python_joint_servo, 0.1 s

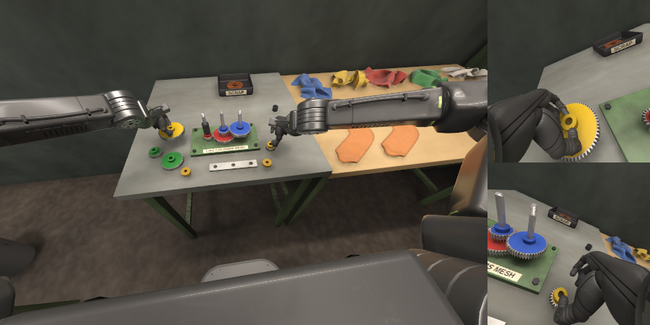R joints 112 54 -123 124 51 -53 102, 512 -162 51, 5 29 -96, 98 -18 0, 23, tips 13 15 91, 14 64 92, 5 36 62, -8 34 55, -18 33 49. L joints 110 47 -122 104 61 -46 92, 597 186 54, 7 -28 -96, -97 -24 0, 11, tips 14 -22 91, 15 -56 92, 6 -37 54, -8 -34 48, -18 -34 44. Torso joints 612. Base. Camera 128 -10 453, 59 -8 -80, -14 -99 0
right.servo_j([1.962, 0.943, -2.155, 2.160, 0.889, -0.917, 1.786])
right.gripper.move(0.023)
right.move_thumb(0.013, 0.015, 0.091)
right.move_index(0.014, 0.064, 0.092)
right.move_middle(0.005, 0.036, 0.062)
right.move_ring(-0.008, 0.034, 0.055)
right.move_little(-0.018, 0.033, 0.049)
left.servo_j([1.919, 0.827, -2.133, 1.808, 1.066, -0.800, 1.601])
left.gripper.move(0.011)
left.move_thumb(0.014, -0.022, 0.091)
left.move_index(0.015, -0.056, 0.092)
left.move_middle(0.006, -0.037, 0.054)
left.move_ring(-0.008, -0.034, 0.048)
left.move_little(-0.018, -0.034, 0.044)
torso.move(0.612)
base.move(0.000, 0.000, 0.000)

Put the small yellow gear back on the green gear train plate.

right.servo_j([1.962, 0.946, -2.154, 2.161, 0.892, -0.918, 1.782])
right.move_thumb(0.014, 0.014, 0.091)
right.move_middle(0.005, 0.037, 0.061)
right.move_little(-0.017, 0.033, 0.050)
left.servo_j([2.054, 0.769, -2.093, 1.831, 1.186, -0.981, 1.692])
left.gripper.move(0.000)
left.move_thumb(0.017, -0.043, 0.080)
left.move_index(0.018, -0.036, 0.079)
left.move_middle(0.006, -0.038, 0.053)
